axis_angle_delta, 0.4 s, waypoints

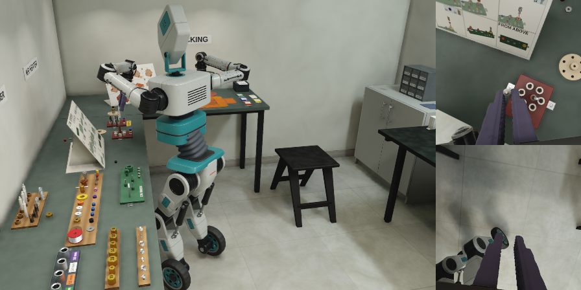R 242 -498 182, -6 6 -100, -70 -71 0, 19. L 475 19 192, 7 32 -94, 97 -24 -1, 10. Base. Camera -1164 1577 899, 48 -78 -39, -85 -53 1

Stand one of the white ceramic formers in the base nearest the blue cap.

right position: 0.0 0.0 0.0; rotation: 1.00 -0.04 -0.01 0.1
left position: 3.6 -5.7 -3.8; rotation: 0.41 -0.33 -0.85 1.5; gripper: 0.9
base: 0.0 0.0 0.0
